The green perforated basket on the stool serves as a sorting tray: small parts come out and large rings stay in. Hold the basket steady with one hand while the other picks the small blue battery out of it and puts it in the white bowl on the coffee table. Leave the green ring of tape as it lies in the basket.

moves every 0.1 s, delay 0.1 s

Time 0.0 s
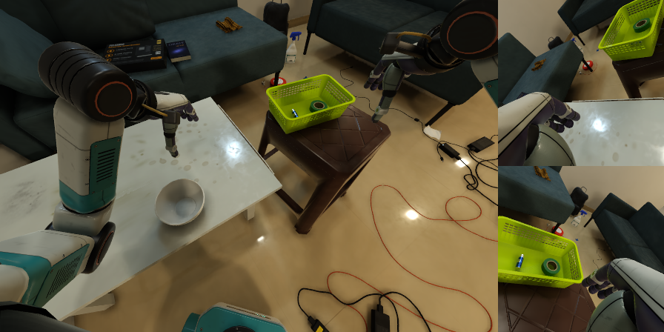C556 R571564341500600500522500598093t515490622i521603619m504605623r487605619l472601598e614554261 L462580329500600500478500402093t515510622i521397619m504395623r487394619l472398598e417594269

hold
R500501502500499500500t500504500i500497501m500496500r500496500l500498501 L505500503500502500500t500496500i500503501m500504500r500504500l500502501e497497504
R501503505501496500500t500507500i500494502m500493500r500493500l500495503 L514501509500505500500t500493500i500506502m500507500r500507500l500505503e493492512
R501506509502493500500t500510500i500491503m500490500r500490500l500493504 L524501516500510500500t500490500i500509503m500510500r500510500l500507504e489484521
R502508512503491501500t500511500i500490503m500489500r500490500l500494503 L534502522500514500500t500489500i500510503m500511500r500511500l500506503e488478529
R502510515503489501500t500511500i500489502m500489500r500489500l501493503 L539503526500515499500t500489500i500511502m500511500r500511500l501507503e499480532
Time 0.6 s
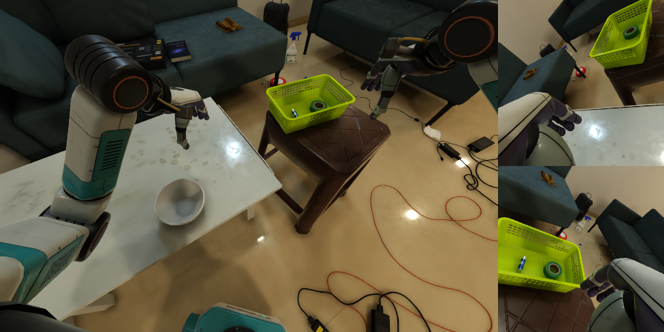C556 R572566344500600502515498599083t515498622i521596621m504597623r488597620l472596601e614555260 L469581334499600499468499405083t515502622i521404621m504403623r488403620l472404601e414590274

R503512517504487501500t500511500i500489501m500489500r500489500l501492503 L542503528500516499500t500489500i500511501m500511500r500511500l501508503e515489530
R503512517504487501500t500510500i500489501m500489500r500489500l501491503 L544503529501517499500t500490500i500511501m500511500r500511500l501509503
R503511517504487501500t500507500i500490500m500488500r500489500l500490503 L544502529501518499500t500493500i500510500m500512500r500511500l500510503
R502511518504487501500t500506500i500489500m500488500r500489500l500491502 L544503528500518499500t500494500i500511500m500512500r500511500l500509502
R503512518504487501500t500505500i500495500m500495500r500495500l500491502 L544503529501517499500t500495500i500510500m500511500r500511500l500509502
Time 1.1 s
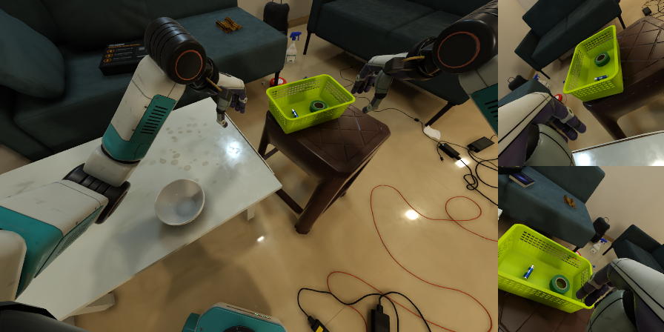C556 R573573354497600508490492599051t515513622i521580623m504579623r488580620l472583606e614557259 L492583350499600499440499420052t515487622i521420623m504421623r488420620l472417606e422583291

R503512518504487501500t500506500i500496500m500496500r500495500l500497501 L544502529501517499500t500494500i500504500m500505500r500505500l500509501
R502511518504486501500t500507500i500498500l500498500 L544502529501517499500t500493500i500504500m500503500r500504500
R502511518504486501500t500504499i500494499m500496499l500498500 L544502529501517499500t500492500
R503512518505487501500t500497500i500499500m500499500l500498500 L544502528501517499500t500499499i500505499m500503499
R503512518504487501500t500498500 L544502528501517499500t501488496i500510498m500505498
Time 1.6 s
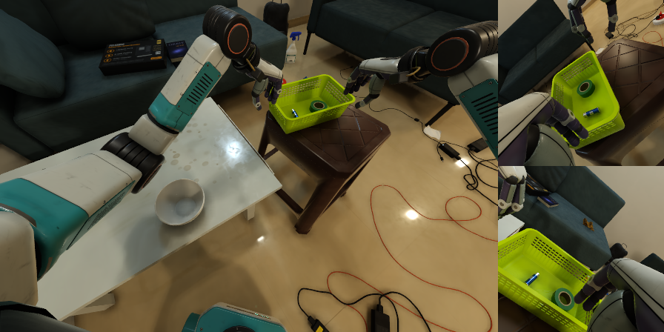C556 R574579364492599513466485593036t515521622i521572623m504573623r488573620l472576607e612558261 L516585366499600499418499443034t515478622i521429623m504429623r488429620l472427607e440576304

R502512517504487500500t500501500 L544503528501517499500t500498500i499500500m500501500
R502510516504488500500t501514497i500495499m500497499 L543503528501517499500t500492499i500501500m500501500
R502509515503489501500t500502500i500499500m500501500 L541502527501516499500t501486496i500504499m500503499
R502507512503491501500t500500501i500501500m500501500l501497501 L534501522501513499500t499503501i500497501m500498501l500501500
R501505508502494500500 L525501515501510499500i500496501
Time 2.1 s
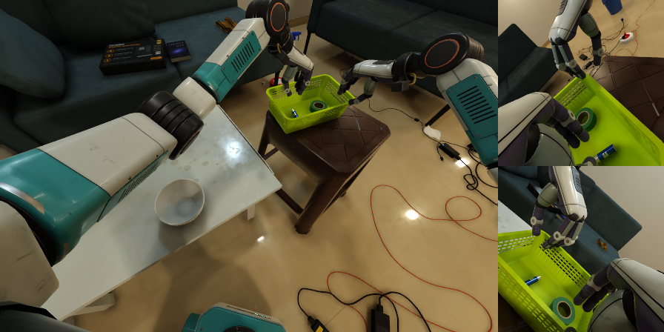C556 R575586374487598517446479581031t515525621i521571623m504572623r488573620l472576607e606559267 L538586381500600499405499470016t516465619i521436622m504433622r488429620l472427607e463560315

R501502504501497500500t500498500l500499500 L515500508501506499500
Rl500502500 L506499503m500499500l500499500
R500499500
Rl500501500
Ll501501500
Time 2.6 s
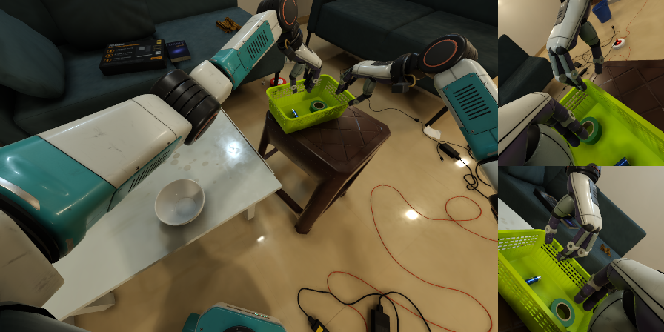C556 R575587375486597518443477579036t515522622i521573623m504573623r488573620l473575608e604559270 L543587384500600500403500477030t514475622i521430623m504430623r488429620l472427607e473552317

hold
Ll500501500
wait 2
R500508501t500502500i500499500m500498500r500497500l500498500 L500503500l500499500
R500517502t500505500i500496500m500495500r500494500l500495500 L500508500
R499524502r500494500l500495500 L500513500
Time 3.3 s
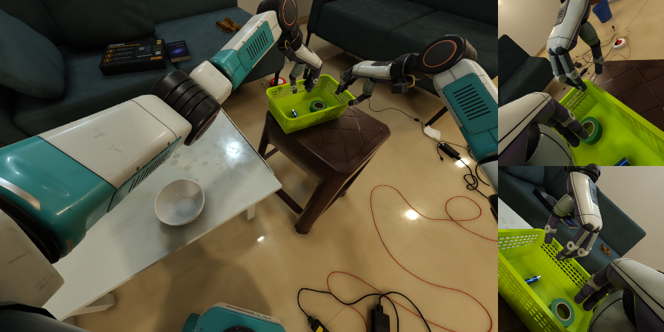C556 R576588376486597518443477579036t515522622i521573623m504573623r488573620l473575608e604560270 L543587384500600500403500477031t514475622i521430623m504430623r488429620l472428607e472552317

R499524502t500504500i500496500m500495500r500494500l500494500 L500516500
R499519503t500504500i500496500m500495500r500494500l500494500 L501520500
R499512502i500496500m500495500r500494500l500495500 L501523499
R499506502t500504500i500495500m500495500r500494500l500495500 L499523500
R498502501t500504500i500495500m500495500r500494500l500496500 L498522501
